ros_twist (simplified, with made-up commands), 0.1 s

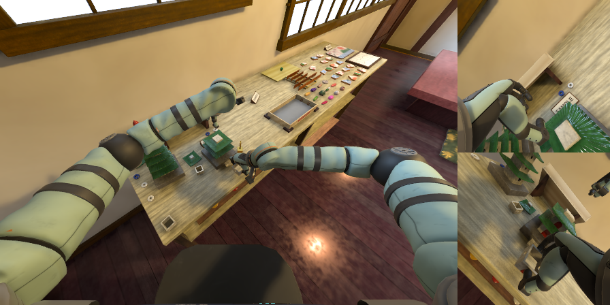R 470 -44 38, 0 0 -100, 72 70 0, 23, tips 13 15 90, 13 65 91, 5 37 56. L 595 73 180, 1 0 -100, -74 -67 -1, 26, tips 13 -13 90, 13 -66 92, 5 -36 62. Base. Head 0 46. Camera 142 -1 595, 60 0 -80, 0 -100 0

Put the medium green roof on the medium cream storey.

right_twist: {linear: {x: 0.011, y: 0.009, z: 0.204}, angular: {x: 0.00, y: 0.00, z: 0.00}}
right_gripper: {position: 0.009}
right_thumb: {thumb_x: 0.000, thumb_y: 0.000, thumb_z: 0.000}
right_index: {index_x: 0.000, index_y: 0.000, index_z: 0.000}
right_middle: {middle_x: 0.000, middle_y: 0.000, middle_z: -0.014}
left_twist: {linear: {x: 0.134, y: 0.157, z: 0.144}, angular: {x: -0.05, y: -0.04, z: 0.07}}
left_gripper: {position: 0.026}
left_thumb: {thumb_x: 0.000, thumb_y: 0.000, thumb_z: 0.000}
left_index: {index_x: 0.000, index_y: 0.000, index_z: 0.000}
left_middle: {middle_x: 0.000, middle_y: 0.000, middle_z: 0.000}
cmd_vel: {linear: {x: 0.000, y: 0.000}, angular: {z: 0.00}}
head: {pan: 0.00, tilt: 0.00}
